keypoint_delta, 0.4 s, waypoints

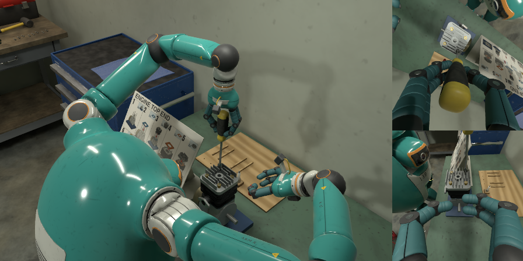R 172 730 728, -59 56 58, 71 1 70, 16, tips 0 -17 129, 12 16 130, -12 16 131. L 79 644 869, 1 100 1, -93 0 37, 16, tips 0 16 145, 12 -17 146, -12 -17 146. Base. Camera 1017, 0 60 80, 100 0 0

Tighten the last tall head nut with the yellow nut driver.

R500500501497499496504499502t500499500i500500500m500500500 L500501500518500501483500500t500480491i500517493m500515494
